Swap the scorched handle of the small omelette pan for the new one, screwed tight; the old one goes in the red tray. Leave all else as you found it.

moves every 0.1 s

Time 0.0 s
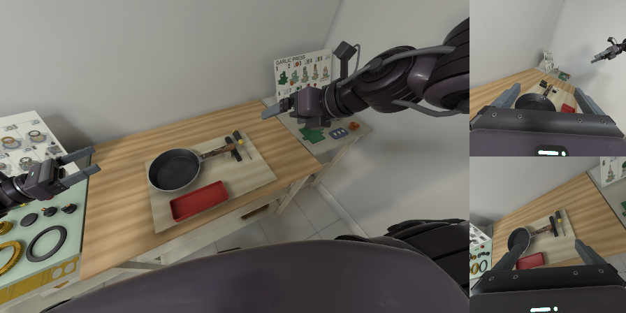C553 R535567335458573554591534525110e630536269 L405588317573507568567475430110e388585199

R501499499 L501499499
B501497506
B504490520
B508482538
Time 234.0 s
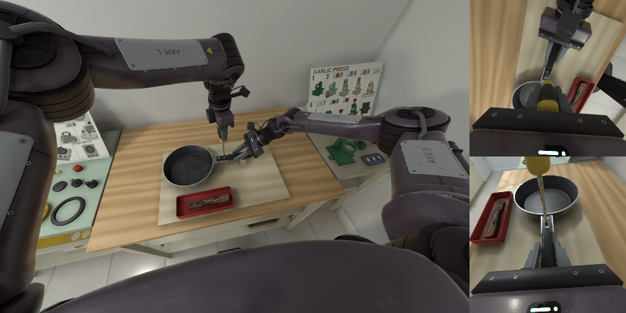C553 R503641357425564485480500598028e597558311 L492606355499600500549500413029e449519294

L498500499500448500500e503505502
L499499498500449500500e505503501
L499499498501449500500e503503501
L499499498501449500500e502502501
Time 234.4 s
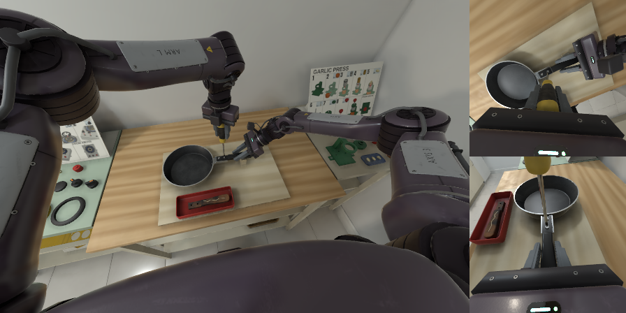C553 R503641357425564485480500598028e597558311 L492606355499600500596501474029e449520295

L498499498500448500500e503503501
L499499498500448500500e503502500
L499500498500449500500e503502500
L499499498500449500500e502502500
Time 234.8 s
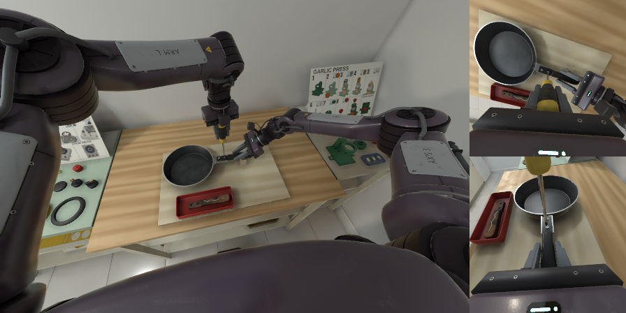C553 R503641357424564485480500598028e597558311 L492606355500600500587501550029e448520295

L499499498500448500500e502502500
L499499498500448500500e503501500
L499499498500449500500e501502500
L499500498500454500500e501502500
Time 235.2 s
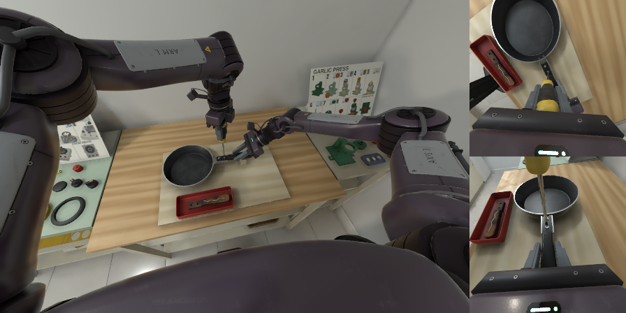C553 R503641357425564485480500598028e597558311 L492606355500600500526500597029e448520295

L499501498500482500500
L499502498500510500500
L499504498500513500500
L499505498
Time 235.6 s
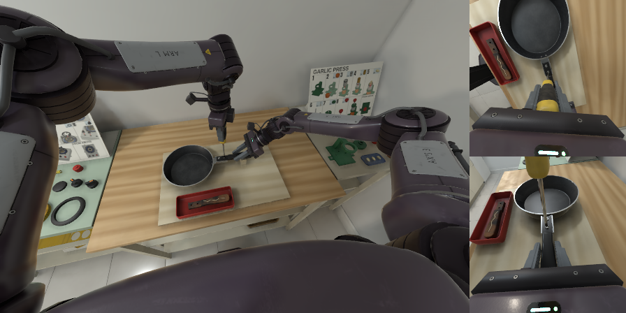C553 R503641357424564485480500598028e597558311 L492607355500600500518500598029e448520294

L498504498500501500500
hold
hold
L499503498500517500500
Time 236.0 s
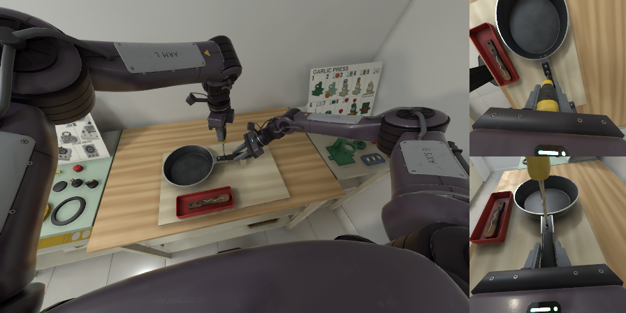C553 R503641357425564485480500598028e597558311 L492607355501600500520500598029e448520295

L499503498500535500500
L499503498500541501500
L499503498500542501500e512492496
L499503498500543501500
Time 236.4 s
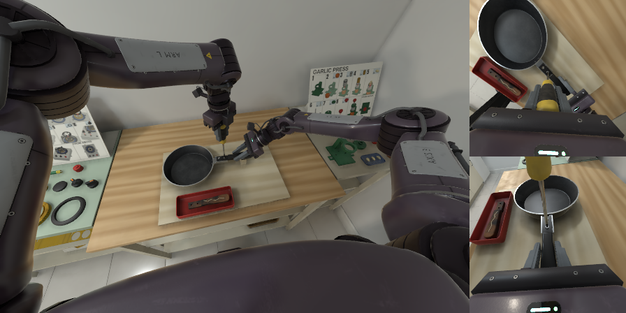C553 R503641357424564485481500598028e597558311 L492607355500600500569500573029e450516293

L499503498500541501500e507499499
L499503498500529500500
L498503498500515500500
R499499499500500500500 L499499499500499500500
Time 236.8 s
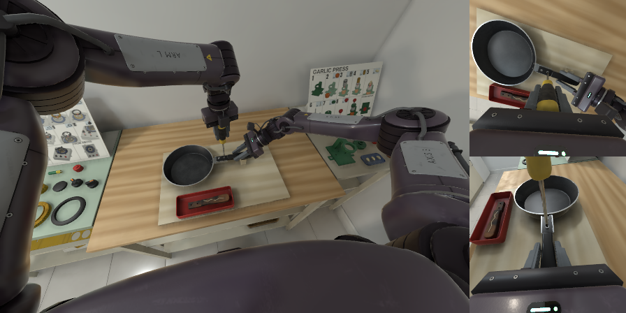C553 R503641357424564485481500598028e597558311 L492607355500600500592500540029e450515292

hold
hold
hold
hold
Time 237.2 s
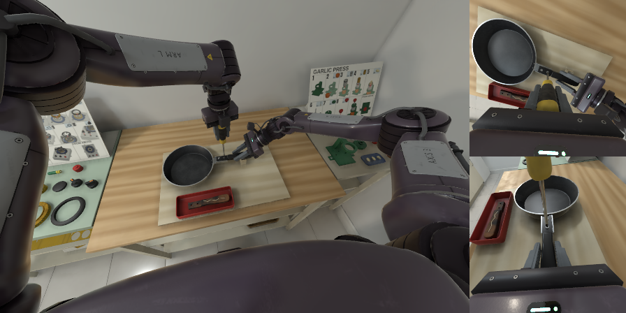C553 R503641357424564485481500598028e597558311 L492607355500600500590500543029e451515292

L499501498
L499503498500501500500
L499503498500506500500
L499503498500512500500
L499503498500515500500e503506503
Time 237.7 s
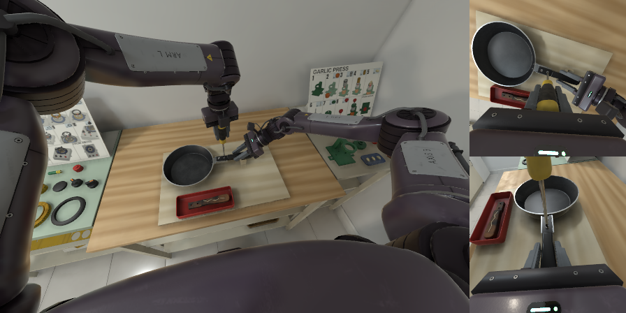C553 R503641357424564485481500598028e598558311 L492607355500600500592500539029e451515292

L499503498500517500500
L499503499500518500500
L499503499500518500500e504504502
L499503498500518500500
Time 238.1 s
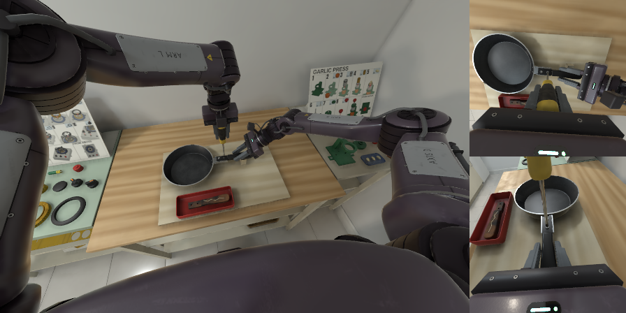C553 R503641357424564486481500598028e598558311 L492607355500600500599500516029e451515293

L499503498500518500500
L499503498500518500500e503506503
L499503498500519501500
L499503498500519500500
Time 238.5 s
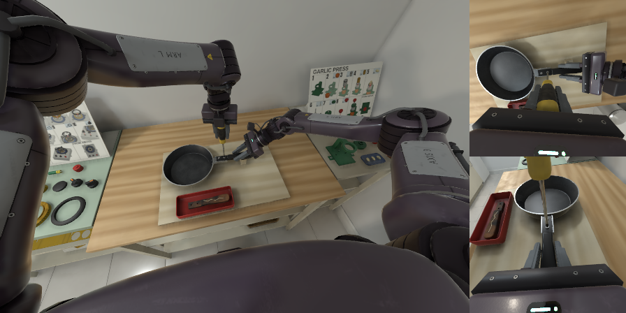C553 R503641357424564486481500598028e598558311 L492607355500600500600500493029e451515293

L499503498500518500500e503503502
L499503498500518500500
L499503498500518500500e503506503
L499503498500519501500
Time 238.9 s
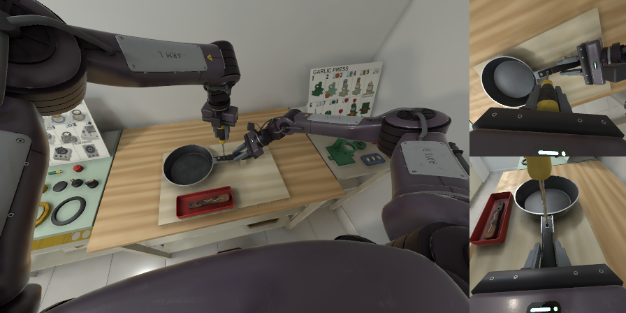C553 R503641357424564486482500598028e598559311 L492607355500600500596500471029e450515293

L499503498500519501500
L499503498500519500500e503503502
L499503498500519500500
L500503497500520500500
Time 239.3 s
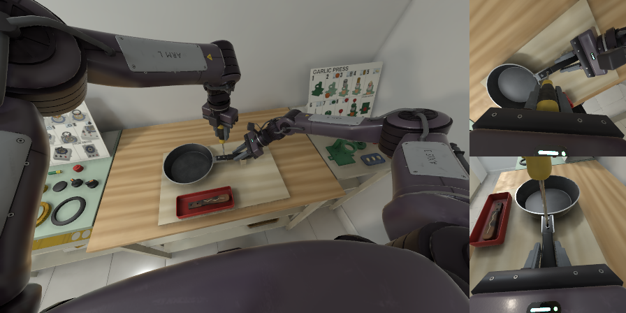C553 R503641357424564487483500599028e598559310 L492607356500600501588500453029e450515293

L500503496499521501500
L500503495498519501500e506505502
L501503495498516500500
R499499499500500500500 L499499499500499500500e504501500
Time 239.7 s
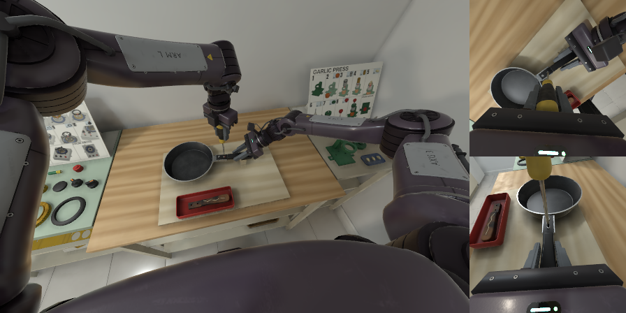C553 R503641357424564489486500599029e599559310 L492607356499600502579502439031e450515293

hold
hold
hold
hold
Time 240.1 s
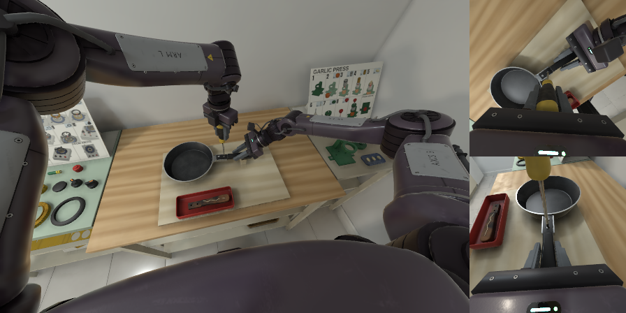C553 R503641357423564490487500599028e599559309 L492607356499600502581502441031e451515292

L499498499499493499500
R500499498500499499524 L498496500498487499500
L499493500499491500500
R500500498500499500500 L499490499500496500500
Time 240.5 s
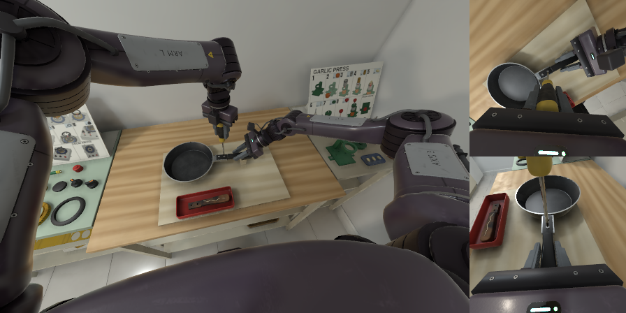C553 R503641357424564490487500599028e599559309 L492606356500600500587500451031e452515292

L499484496500498498500
L499480493499498496500
R499499498 L499489487498495492500
R500497499 L499501481497491488500
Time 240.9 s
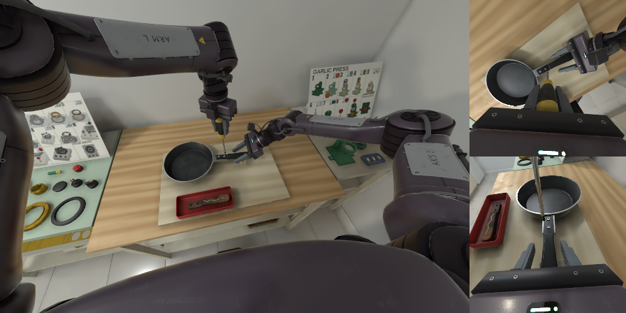C553 R503641357424564489486500599052e599559310 L492600354506600499590494456031e445513291

R506488500 L499506479496490486500
R512477500 L499507478496490486500
R516468498500500502500 L500507478497491486500
R516464495499501505500 L501507478497490486500
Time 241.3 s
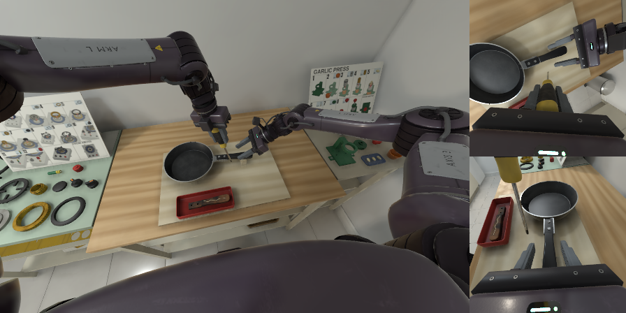C553 R507634357424564489486500599052e605555306 L492603346525597496592475469031e425518289

R507464489499502511500 L501507479496490485500
R498467483499503516500 L500507479496491485500
R493472481498504518500 L499507480497490486500
R492473480498504518500 L499507480497490486500
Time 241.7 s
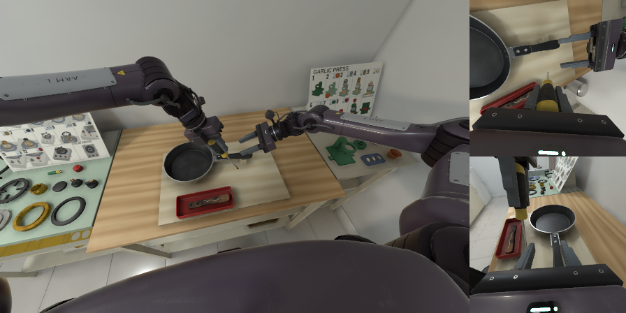C553 R509618352411545492491499600052e615556297 L492607336548588497587452487031e406529284

R492473478499503518500 L499506480497491486500
R493474474499503517500 L499505481497491486500
R495478465499503514500 L499504485497493489500
R498483458499502511500 L500503490498495493500
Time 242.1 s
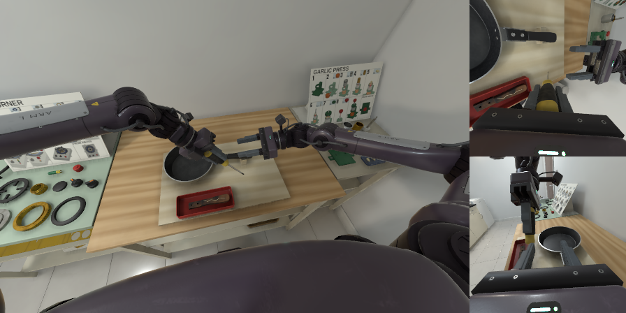C553 R506607340403523496496500600052e622558287 L493609329564577501577436500031e394539276

R500490462 L500501494499497496500
R501496473500500502500
R500499486
R499499495
